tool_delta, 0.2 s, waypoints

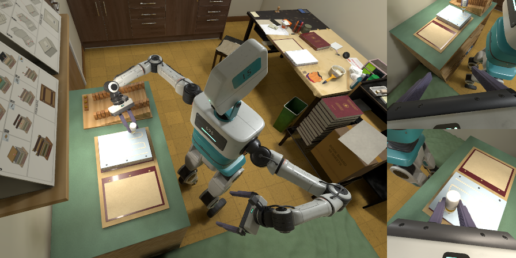R -233 1027 726, 40 82 -40, -71 0 -70, 35. L 243 893 256, -48 80 35, 47 -10 88, 128. Base. Camera 1151, 9 80 59, 99 -12 0

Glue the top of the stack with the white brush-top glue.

R463596475492499509497 L500500500500500500500 B500500500
